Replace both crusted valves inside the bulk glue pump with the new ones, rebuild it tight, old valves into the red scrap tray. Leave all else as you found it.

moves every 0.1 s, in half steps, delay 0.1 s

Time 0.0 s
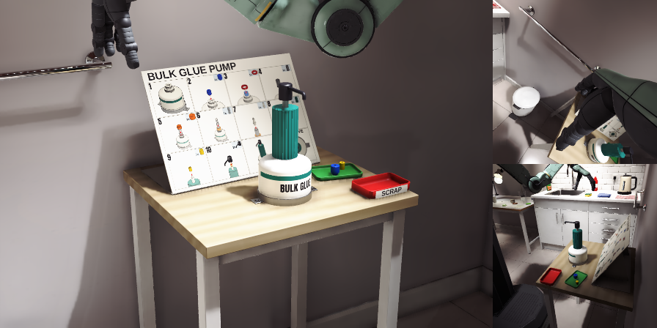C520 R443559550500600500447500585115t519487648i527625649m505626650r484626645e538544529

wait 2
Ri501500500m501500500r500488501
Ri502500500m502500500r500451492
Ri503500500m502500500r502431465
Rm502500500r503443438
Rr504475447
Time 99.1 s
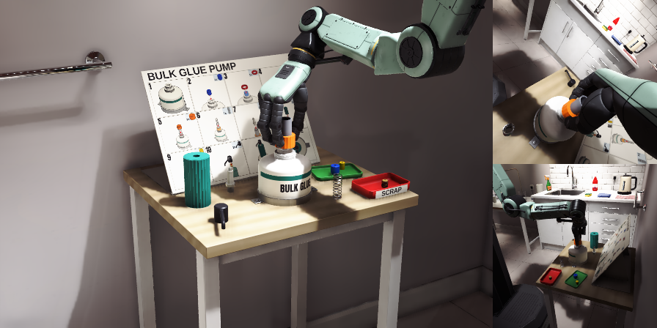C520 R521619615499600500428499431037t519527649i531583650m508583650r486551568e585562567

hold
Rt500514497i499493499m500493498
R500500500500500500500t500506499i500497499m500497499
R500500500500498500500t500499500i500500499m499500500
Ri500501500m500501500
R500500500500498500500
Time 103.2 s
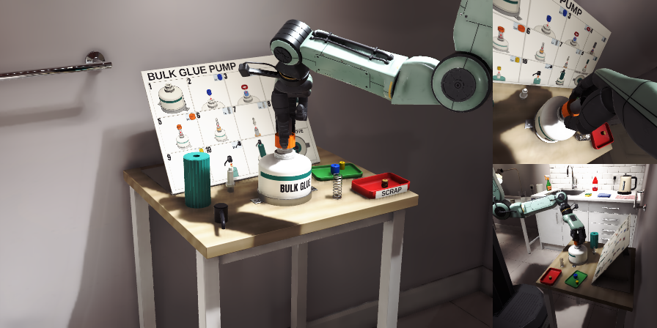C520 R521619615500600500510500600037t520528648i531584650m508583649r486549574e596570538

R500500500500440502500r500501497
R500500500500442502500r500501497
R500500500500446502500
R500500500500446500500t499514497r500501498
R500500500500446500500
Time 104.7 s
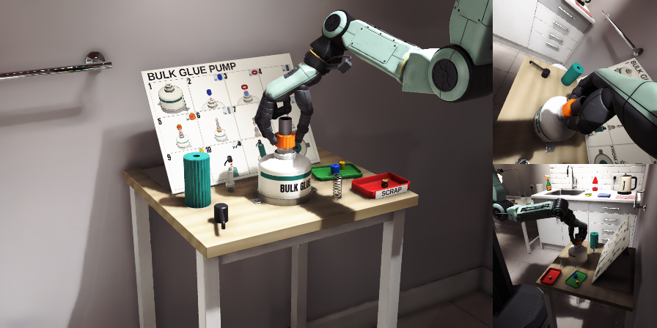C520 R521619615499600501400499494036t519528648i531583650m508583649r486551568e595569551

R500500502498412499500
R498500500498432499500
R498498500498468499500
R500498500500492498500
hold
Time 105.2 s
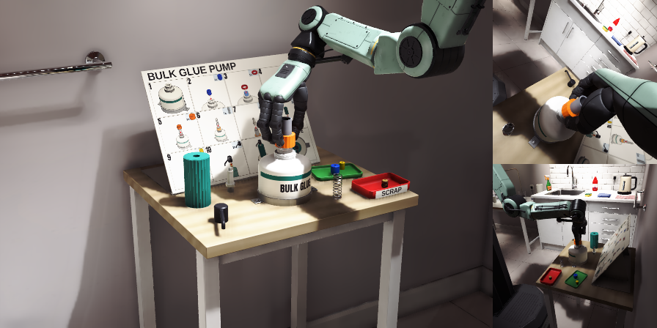C520 R521619615499600500428499431036t519528648i531583650m508583649r486551568e585562567

hold
R500500500500498498500t500507499i499497499m500497499
Rt501500500i500501500m500499500
R500500500500496500500t500499500m500501500
R500500500500502500500
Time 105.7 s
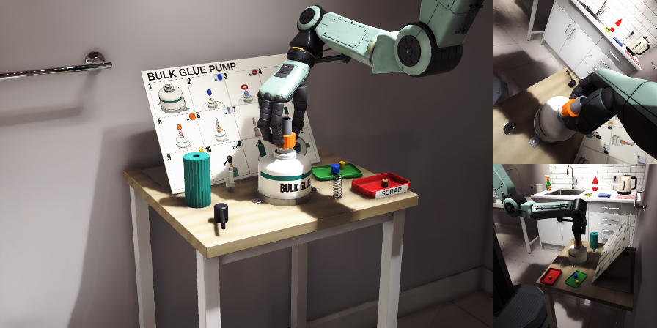C520 R521619615500600500428500430038t520527649i531584650m508583649r486551568e584562568

R500500500500538500500t499499500i500501500m500501500
R500500500500574500500m500501500
R501500498500586500500t500496500i500504500m500504500
R503500497500584500500t500496500m500504500
R501500498500580500500t500497500m500504500r500499503
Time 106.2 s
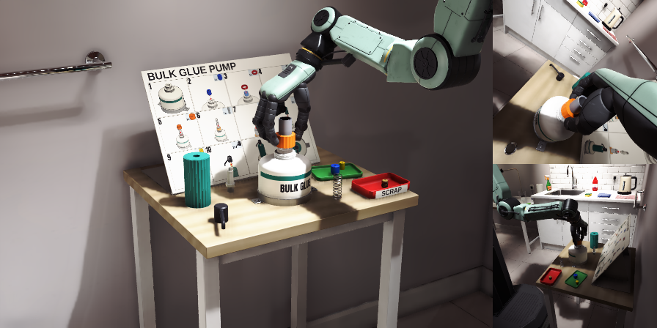C520 R521619616500600500408500460041t519525649i531586650m508585649r486551568e592567557

R500500500502572500500i500501500r500499506
R500500500502568501500r500499506
R500500498502566501500i499501500r500499506
R500500498502560500500r500499505
R500500500502556500500r500499504
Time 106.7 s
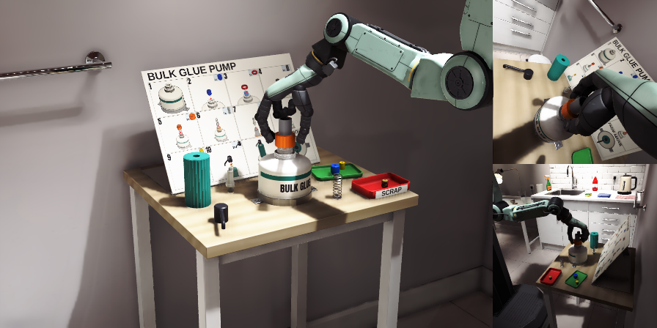C520 R521619616500600499405500530049t519522649i531589650m508590649r486550574e601571540

R500500500500554500500
R500502500500554500500
R500502500502554500500r500500501
R500500498502554500500
R500498498502554500500
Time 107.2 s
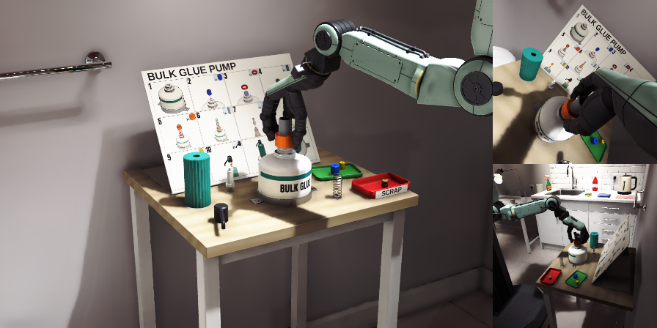C520 R521619615500600499438501579049t519522649i530590650m508590649r486548579e604571534

R498500500500556500500
R498500500500558500500
R500500500500558500500
R500500500500562500500
R500500500500568498500
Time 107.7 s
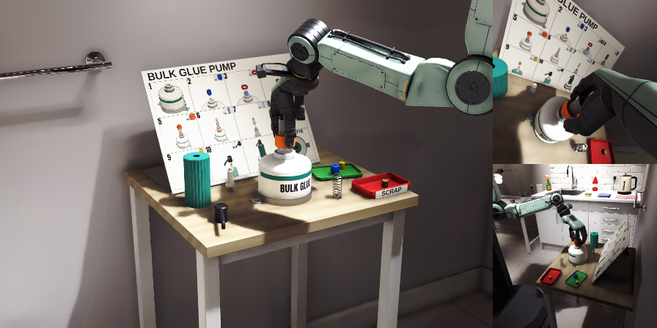C520 R521619615500600500483500599049t519522649i530590650m508590649r486549580e599571536

R498500500500574498500t501501500
R498502500498580499500t501504500i500497500m500497500
R498502500498584499500t500505500i500496500m500496500
R500498500500568498500t500505500i500496500m500496500
R500498500500532498500t500504500i500496500m500496500
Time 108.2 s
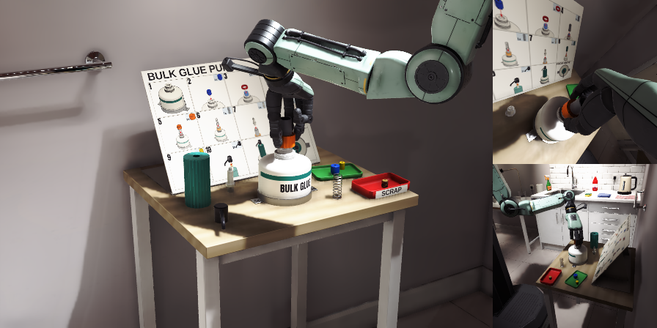C520 R521619615500600500558500581044t520525649i530587650m508587649r486549580e581567545

Rt500499500i500496500m500496500
R502500500498498500500i500496500m500496500
R500500500498480500500t501503500i501500500m501500500
R500502500498446500500t501509498i500498499m500498499r500500498
R500500498500422500500t501515497i499495498m500496498r500500496
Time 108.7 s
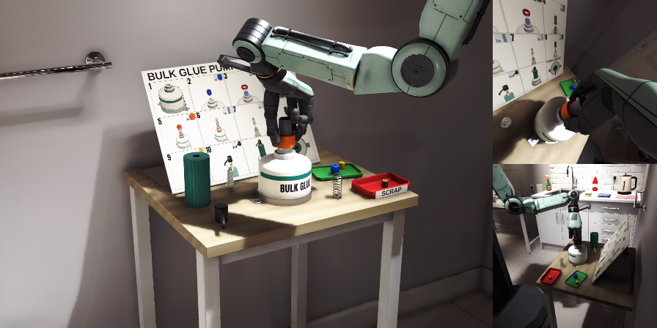C520 R521619616500600500565500576039t519525649i531584650m508583650r486549580e579566547

R501498498500420500500t501515497i499494499m500493498
R502498500500424502500i499493499m500492498r500500496
R500498502500428502500t499513498r500500497
R500500502500434502500r500500497
R502500500500438502500t499514497r500501497
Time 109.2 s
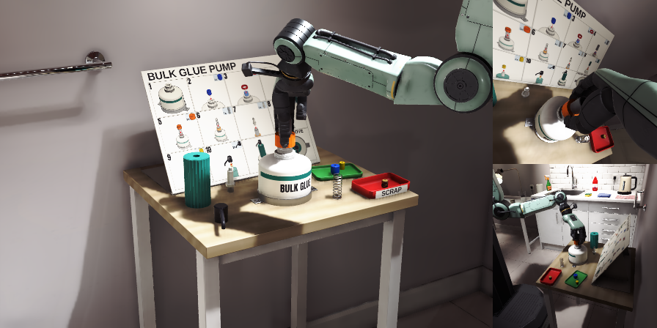C520 R521619615501600499504501600036t521528648i531583650m508584649r486549575e596571538

R502500500500440502500
R500500500500442502500t499514497r500501497
R500500500500444502500
R502500501500446502500r500501497
R500500502500446502500
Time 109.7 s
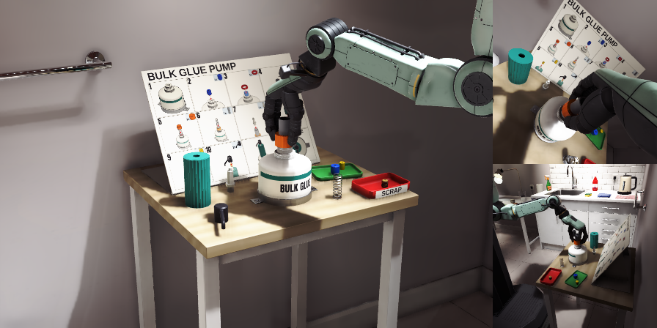C520 R521619615500600500444500583036t520528649i531583650m508583650r486550570e603571534

R500500500500446500500
R500500502500446500500
R500500502498446500500
R500500502498442500500
R500500502500438500500
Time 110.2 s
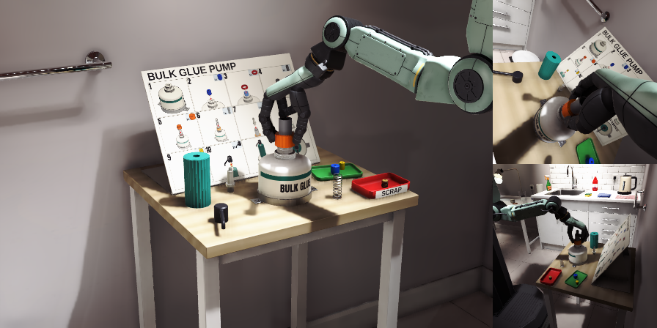C520 R521618615500600500410500543036t520528649i531583650m508583650r486551568e601571538

R500500502500436500500
R500500500498430500500
R500500502498424499500
R499500502500420498500
R498500500500414498500
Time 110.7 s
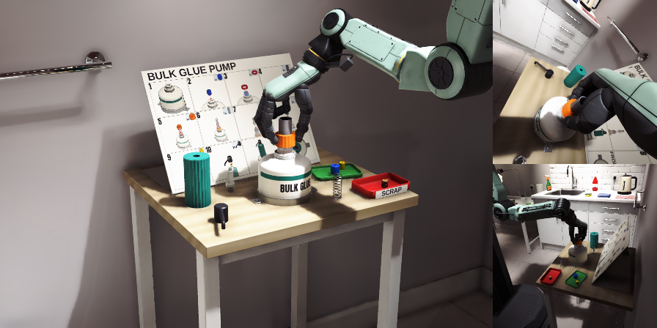C520 R521618615500600500402500479036t520528649i531583650m508583650r486551568e594568553

R500498500498418499500t498514497r500501499
R500498502498448499500
hold
hold
hold
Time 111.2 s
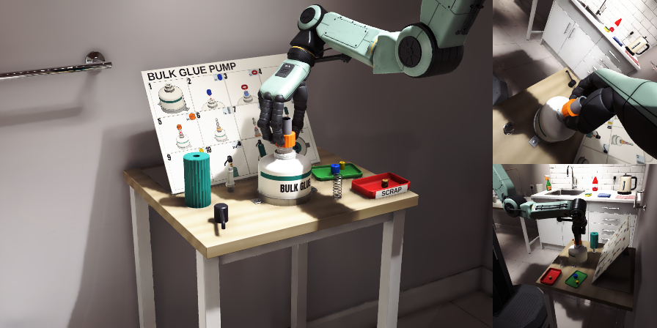C520 R521618615500600500428500431036t520528649i531583650m508583650r486552567e585562567

R498500500500498500500t499510498i500496499m500494498
Rt500503500i500499500m500498500
R498500500500498500500t500499500i500501500m500501500
R500500500500502500500
R500500500500534498500i500501500m500501500
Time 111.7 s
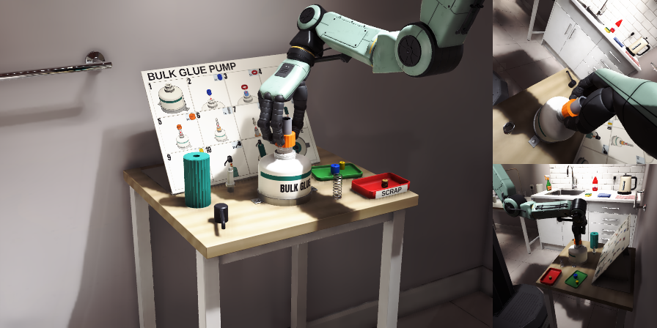C520 R521618615500600500429500430038t520527649i531583650m508584650r486552567e584562568

R500500500500570498500t500499500i500501500m500501500
R502500500500584500500t500497500i499503500m500503500
R501500498500584502500t501495500i499505500m500505500r500499504
R500500498500580502500t500496500r500497507
R500502500502574500500t500502500i501500500m500499500r500498509
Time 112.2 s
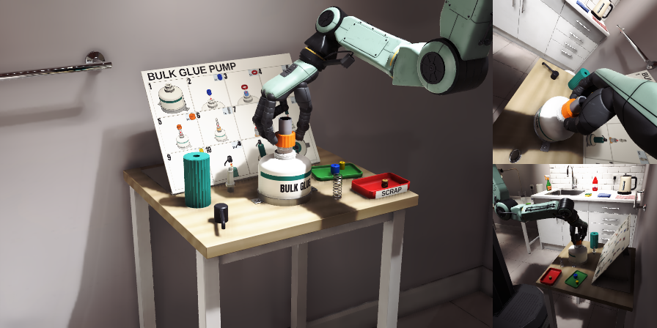C520 R521618615500600499402500482045t519523649i530588650m508588650r486551568e594568553

R500502500502568500500t500507500i500495500m500495500r500498509
R500500498502564501500i500495500m500495500
R501500498502560501500t500505500i500495500m500495500
R501500498500538500500t501500500i500495500m500495500
Rt501502500i500499500m500499500
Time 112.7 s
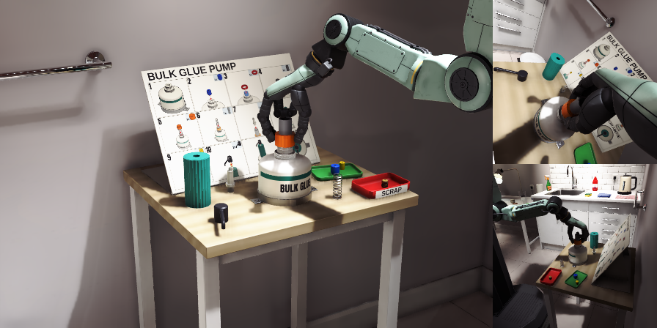C520 R521618615500600500411500545039t519527649i531585650m508584650r486548580e602571538

Rt501508498i499497499m500497498r500501499
R500502500502496500500t502514497i499495499m500495498r500500496
R500500500502480500500t502517496i499493498m500493497
R500500500500458500500m500493498r500500496
R498500500498444500500i499492498m500492498r500500497
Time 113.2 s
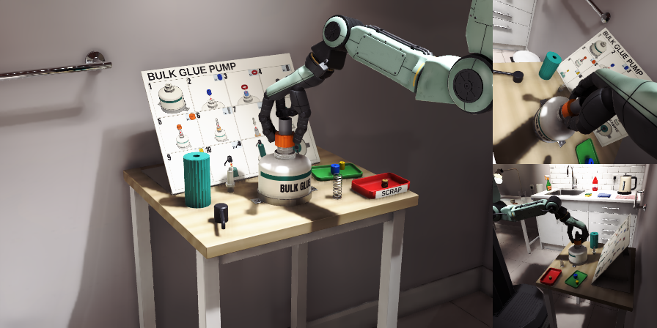C520 R521618615500600500410500544036t519528648i531584650m508583650r486548576e602571538

R500500500498436500500r500500497
R500500500500430500500m500493498r500501497
R500500500500426500500t500516497r500501497
R500500500500422498500r500501497
R500500500498418499500
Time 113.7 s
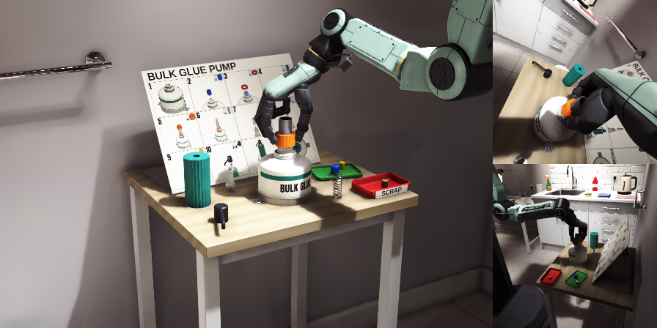C520 R521618615500600501402500483036t520528648i531584650m508583650r486549571e594568552

R500500500498418499500r500501497
R500500500498440500500
R500500500500474500500
Rr500502499
hold
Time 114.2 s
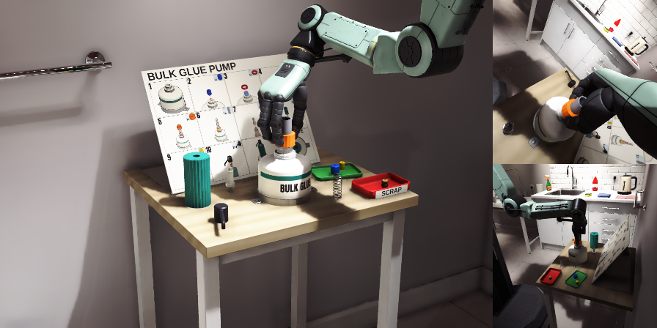C520 R521618615499600500428500430036t519528649i531584650m508583650r486550568e585562567

Rt501515497r500501500
Rt501507499i500497500m500497499r500499500
R500500500500498498500t501500500i500501500m500499500
R500500500t500499500m500501500r500499500
R500500500500498500500
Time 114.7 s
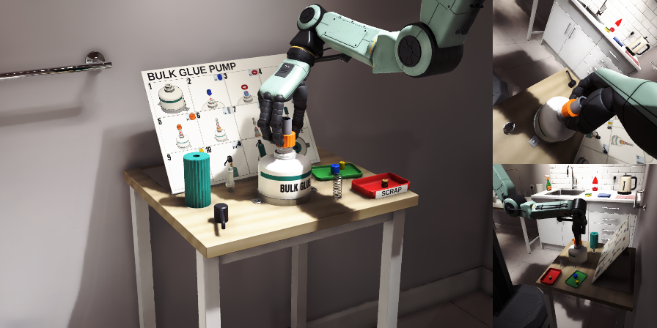C520 R521618615500600500429500430038t519527649i531584650m508583650r486551567e584562568

Rt499500500i500501500m500501500
R500500500500496500500t500499500i500502500m500502500
Rt500495500i500506500m500506500r500500501
R500500500500498500500t500494500i500506500m500507500r500499506
R500488500500504500500t500496500i500504500
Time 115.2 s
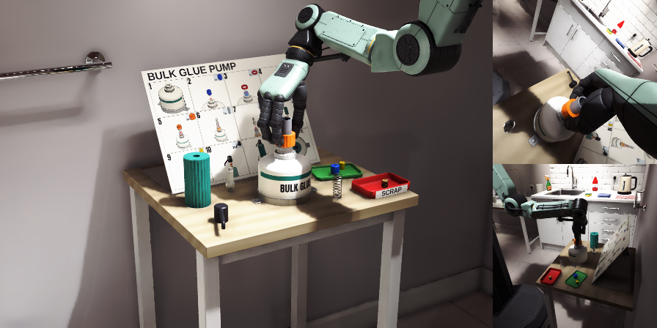C520 R521618615500600500430500428044t519524649i531588650m508587650r486551567e584561568

R500468500500512500500m500502500r500499507
R500458500500518500500r500499506
R500460500500520500500t501502500m500499500r500499506
R500472500500536500500t501506500i500496500m500496500
R500488500498560500500i500495500m500495500
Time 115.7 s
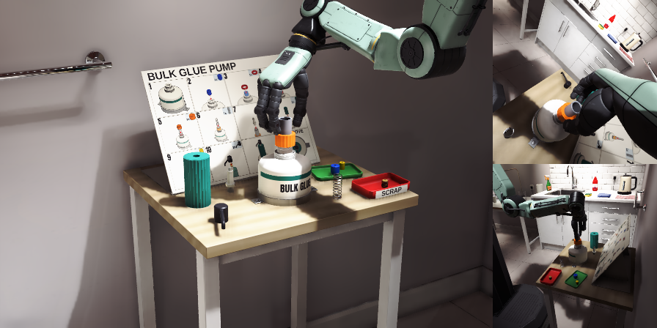C520 R521611615500600500424500435052t519521649i531592650m508592650r486549577e586563566

R502498500500576500500t500505500i500495500m500495500
R502500500500582500500t500504500i500495500m500495500
R502500500500580502500t500504500i500495500m500495500
R500502500502576501500t500504500i500495500m500495500
R500502500502560500500t500504500i500495500m500495500
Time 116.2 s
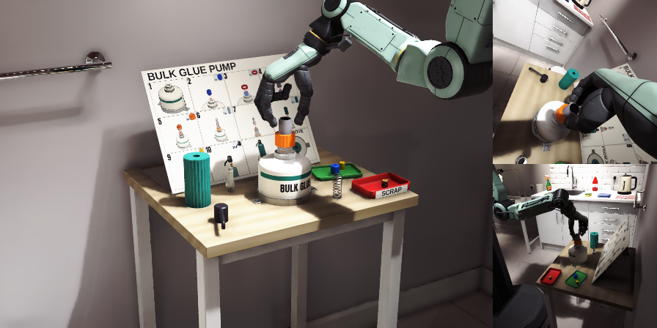C520 R521608615500600499400500501036t520529649i531584650m508584650r486549580e596569549

R500500500502530500500t499505500i500495500m500495500
Rt499505500i500495500m500495500
Rt500505500i500495500m500495500
Rt500502500i500495500m500495500
Rt500504499i500499500m500499499
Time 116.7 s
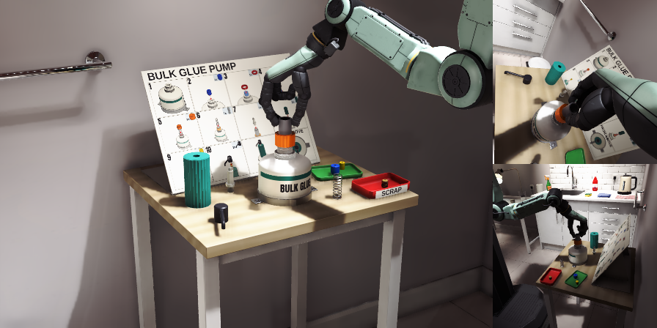C520 R521609615500600500404500529023t519534649i531577650m508577650r486549580e599570543

Rt501510497i499497499m500497498r500500498
Rt502516495i499495498m500495497r500500496
Rt501516495i499493497m500493497
Rt501515496i499492497m499492497r500500497
Rr500500497
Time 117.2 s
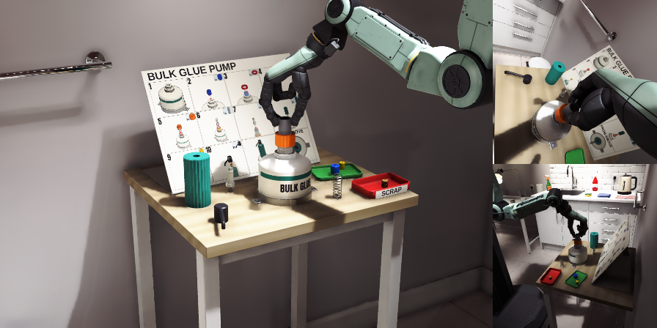C520 R521609616500600500404500529020t520537648i531576650m508576650r486549576e599570543

Rr500500497
Rr500501497
R500492500r500501497
R500476500
R500458498r500501497
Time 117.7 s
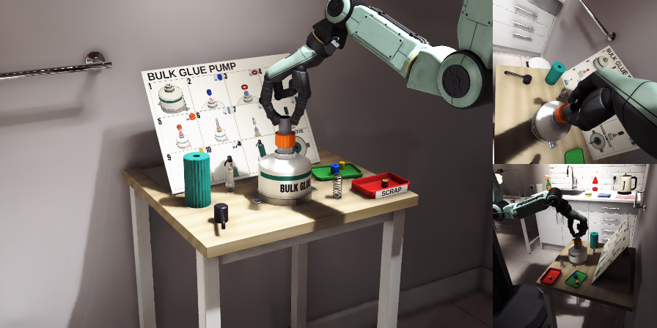C520 R521607616500600500404500529020t519537648i531576649m507575650r486550571e599570543

R499440496
R494440485
R485458465r500501498
R475486444
R470520429
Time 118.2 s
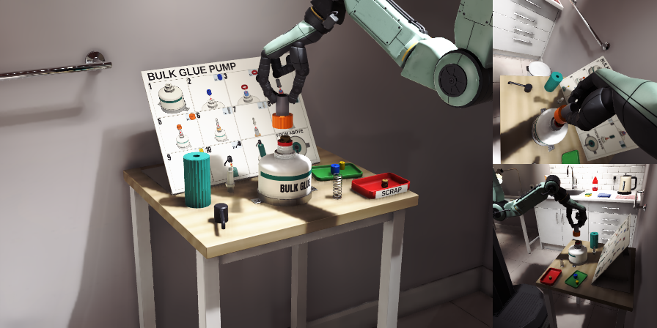C520 R519594610500600500404500529020t519537648i531576649m507575650r486551568e597570544

R468548424
R471566429
R474578439
R478586448
R480590455
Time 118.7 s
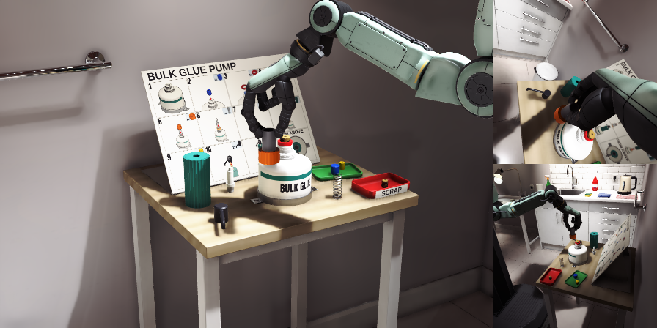C520 R511610591501600500404501529020t519537648i531576649m507575650r486551567e604571534

R485594465
R490588476
R497576486
R499560496
R500544500
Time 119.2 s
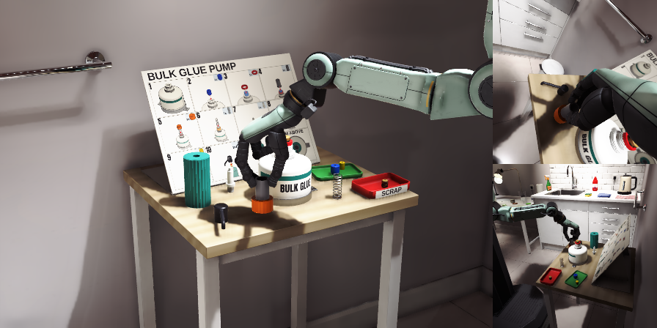C520 R508634584501600500404501528020t519537648i531576649m507575650r486551567e608571530

R500534500
R500530500
R500522500
hold
R502502501
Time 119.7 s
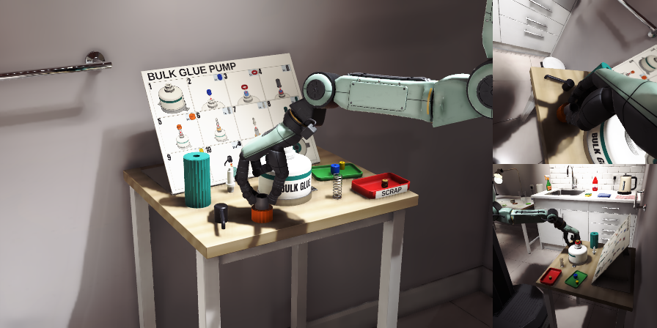C520 R507642584500600500404500529020t519537648i531576649m507575650r486551567e607571531

hold
hold
R500500500500502500500t500508498i499496499m500496499
Rt500501500i500499500m500499500
Rt500499500i500501500m500501500
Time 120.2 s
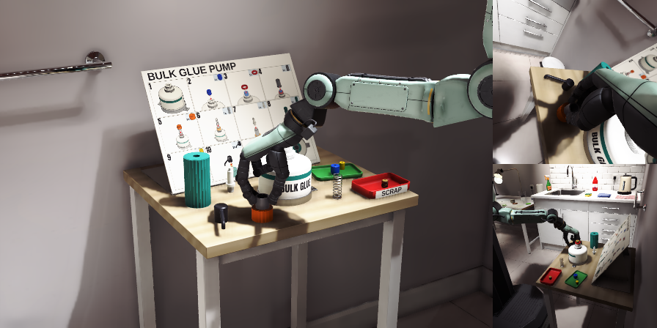C520 R508642584500600500404500529020t519536648i531576650m507575650r486551567e607571531

hold
Rt500500499i500501500m500501500
Rt500499500i500501500m500501500
Rt500496500i500505500m500505500
R500492500t500493500i500507500m500508500r500498505
R500484500t500495500m500506500r500499506
R500476500500506500500r500499506
R500472502500514500500r500499507
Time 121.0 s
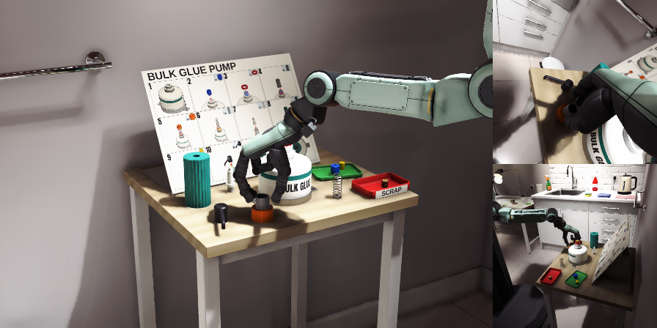C520 R508641584500600500404500529035t519529648i531583650m508583650r486550570e608571530

R501472506500524500500i499500500m501500500r500499506
R502474510500532500500
R505478511500530500500r500500502
R505484511500524500500
R504492507500514500500
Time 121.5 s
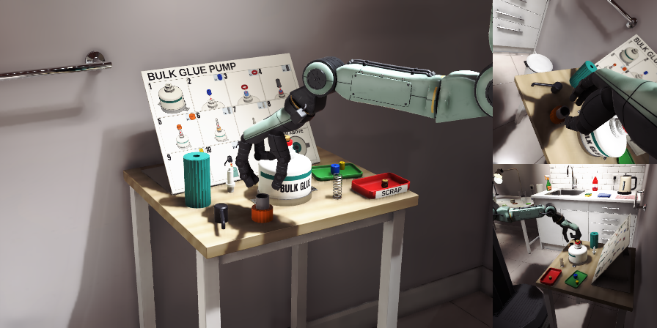C520 R508633586500600500414500550037t519528648i530584650m508584650r486549579e610571529

hold
R500500500
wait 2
Rt501496501i500505502m499497498
Rt500485502i497518503m498482486
Rt500471501i495531501m498469463
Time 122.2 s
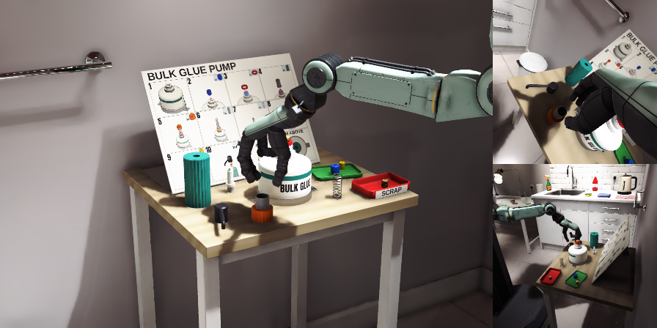C520 R509632587500600500417500556038t519527649i530586650m508583649r486549579e610571529

Rt500467499i491531497m500475451
Rt501475497i493521496m501492462
Ri495509497m501499480
Rt500495499m501500492
hold
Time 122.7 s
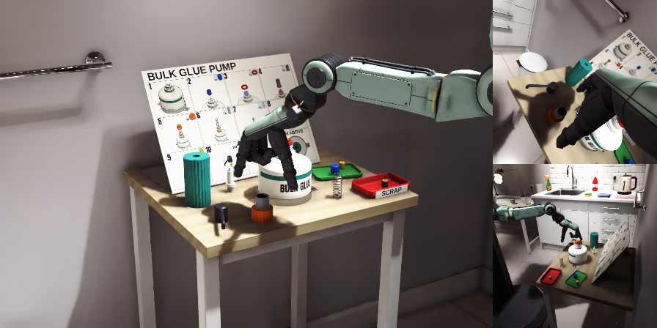C520 R509632587500600500417500556081t520489648i521624649m507554594r486549579e610571529

Rt500505501i500498500
R500496502t500509501i499495501
R501492506t500512501i499493501
R504492507500498500500i500494500
R504492509t500506500i500495498
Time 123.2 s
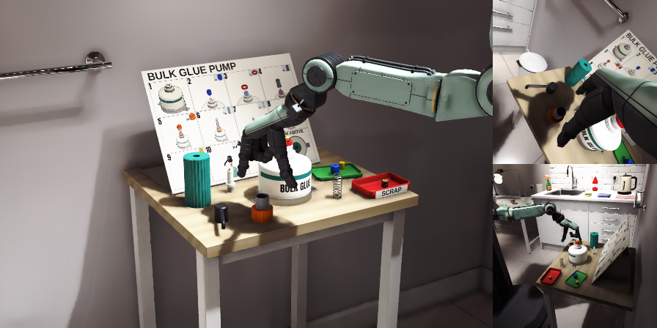C520 R509631587500600500417500556070t520495648i519615651m508553590r486549579e610571529

R504492509t500504498i500498498
R502490508t500503498
R501492506t500506500i500497499
R502492508500498500500t500508500i500493500
R505490511t500510500i500491500
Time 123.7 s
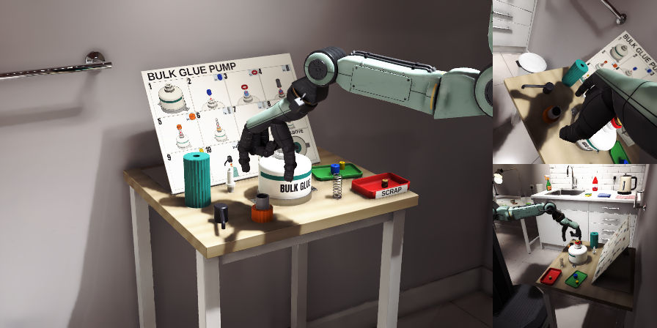C520 R510629589500600500416500555058t520504649i520609650m508553590r486549579e610571529

R508488515500498500500t500511500i500490500
R506488515t500511500i500490500
R506488517500498500500t500510500i500489500
R509486520t500509500i500489500
R507486521500498500500t500509500i501489500
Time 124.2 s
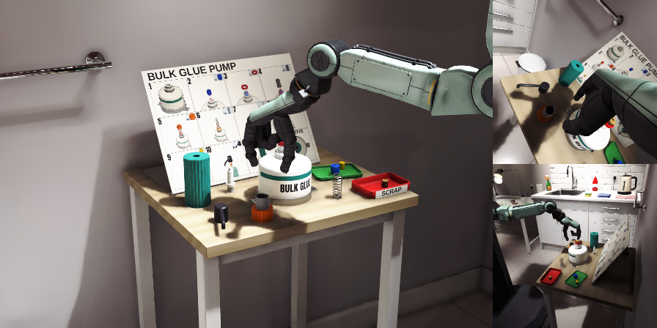C520 R512626593500600500415500553032t520521649i520592650m508553590r486549579e609571530

R507486519t500508500i500495500
R509488518500498502500t500503500i500496500
R509488520502498501500t500499500
R509486518502498500500t500503499i501494499m500500498r500500499
R507486519500498500500t500501500i500499500m500500499r500500501
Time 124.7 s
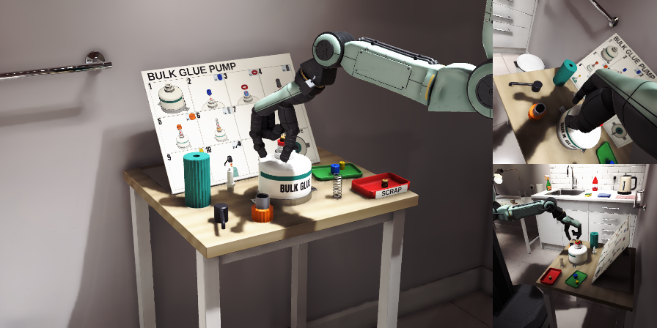C520 R514622599499600501414499551018t520530649i520582650m508553590r486549579e608571530

R507490521500498500500t500501500r500500501
R510490522500498500500m500500501
R509488520500498500500
R509488520500498500500
R507488521500498500500
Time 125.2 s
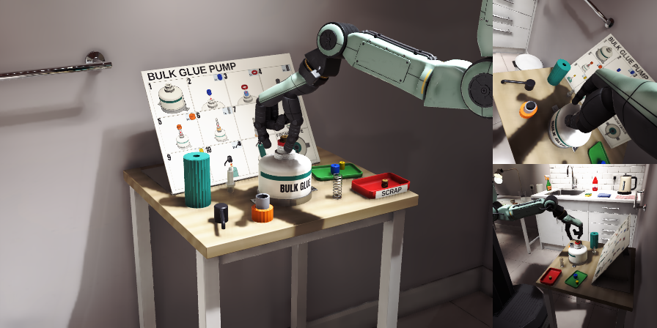C520 R516619605499600501413498550017t520531649i520581650m508553589r486549580e606571532

R507488521502498500500
R509490518500498500500
R508492516500498502500
R506494515
R505496513
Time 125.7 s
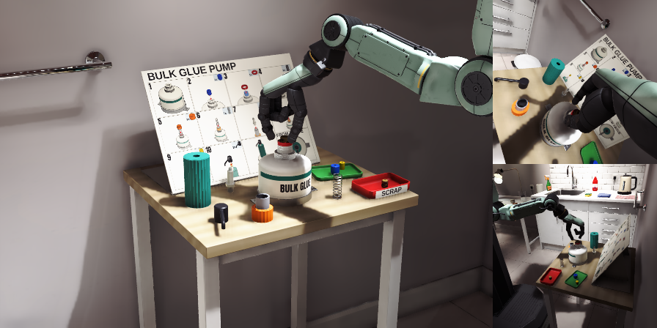C520 R518616609498600501412498548017t520531649i520581650m508553590r486549580e604571534

R505498513500498500500
R503498512
R505498511
R505498511
R505496511500498500500
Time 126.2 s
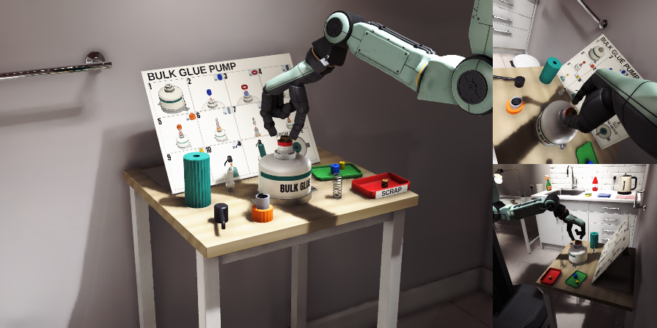C520 R520615613497600501412497547017t520531649i520581650m508553590r486549580e603571536

R504498509
R502500508
R501504506
R500506502
R500506500
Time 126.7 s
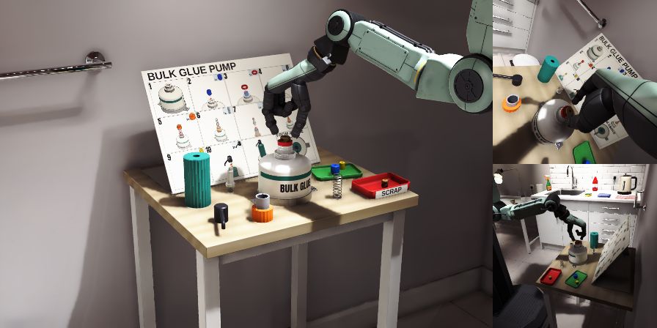C520 R521615616497600501411497546017t520531649i520581650m508553590r486549580e602571537

R502506500
R502508500
R500508500t500501500i500498500
R500506500t500505500i501495500
R500506500i501494500
